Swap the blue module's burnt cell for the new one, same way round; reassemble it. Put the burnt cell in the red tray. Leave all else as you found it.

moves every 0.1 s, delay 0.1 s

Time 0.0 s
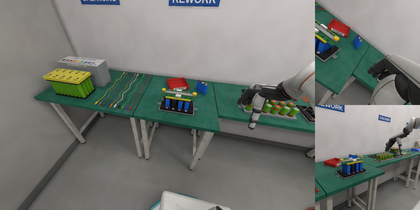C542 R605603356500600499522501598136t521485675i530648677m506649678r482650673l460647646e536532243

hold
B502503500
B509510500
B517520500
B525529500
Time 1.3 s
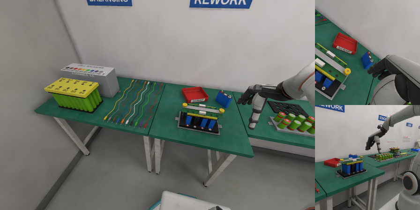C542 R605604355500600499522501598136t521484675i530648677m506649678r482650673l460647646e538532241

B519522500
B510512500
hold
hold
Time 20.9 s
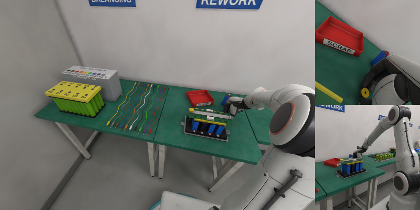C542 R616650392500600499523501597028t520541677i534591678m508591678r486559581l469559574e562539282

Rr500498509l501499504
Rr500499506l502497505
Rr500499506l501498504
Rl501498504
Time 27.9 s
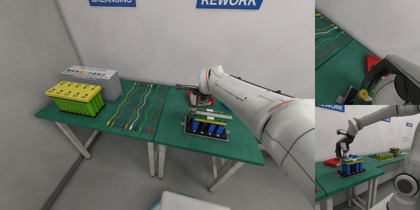C542 R548618378501600500523500597036t521538676i534596678m509596678r486557594l470555584e543532244

hold
R510500488
R514500479
R491499488
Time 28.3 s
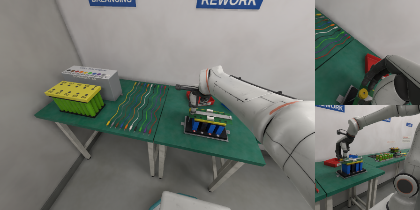C542 R549618376501600499523501597037t521538676i534596678m509596678r486557594l470555584e543532242

R466499505
R472500523i499492498
R496501531i499497499
R527500519i500500501
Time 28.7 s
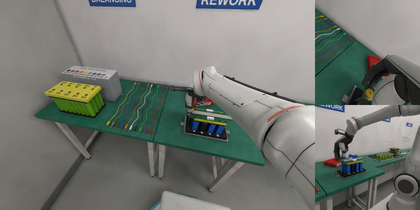C542 R542617378501600500523500597037t521538676i534595678m509597678r486557594l470555584e544532243

R543499497i500501501
R530498476
R505499468t492509499
R474499481t498503500
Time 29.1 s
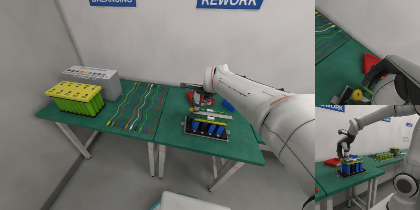C542 R554618378500600499523501597039t522535677i533595678m509596678r486557594l470555584e542532244

R459499503t500501500
R470501523t501499500
R495501532i500497499
R527500519
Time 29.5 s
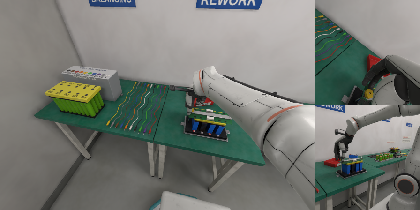C542 R542617378501600500523500597037t521538677i533596678m509597678r486557594l470555584e544532244

R543499497i500501500
R531498475t494503499i500501500
R505499467
R474499480
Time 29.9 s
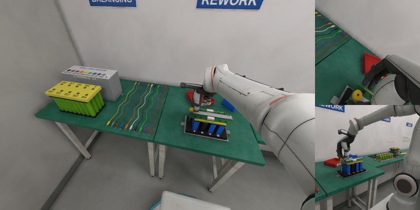C542 R554618379500600499523501597040t523535677i533596678m509596678r486557594l470555584e542532244

R458499502
R470500523i500493499
R496501532
R526501519
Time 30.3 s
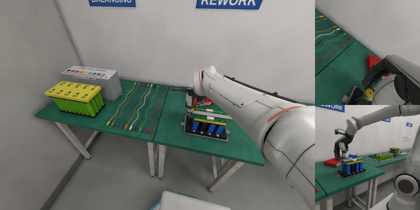C542 R542617378501600500523500597038t521537676i533596678m509597678r486557594l470555584e544532243

R542499497
R531498476i500501500
R506499468t492509499
R474500480t498502500
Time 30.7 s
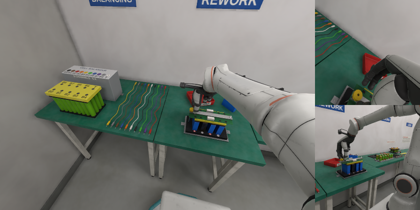C542 R554617378500600499523501597039t522535677i533595678m509596678r486557594l470555584e542532244

R458499502t500500501
R471500523t501499500i500493499
R496501532t501500500
R527500518i500499500
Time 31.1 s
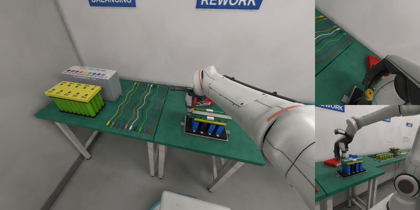C542 R542617378501600500523500597038t521537677i533596678m509597678r486557594l470555584e544532244

R542499496
R530498475t494503499
R506499468t491509498
R474499480t498503499
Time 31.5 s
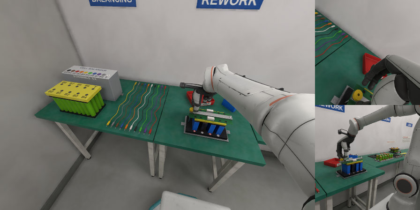C542 R554617378500600499523501597039t523535677i533595678m509596678r486557594l470555584e542532244

R459499502t500501500
R471500523t501499500
R496501531
R526500519
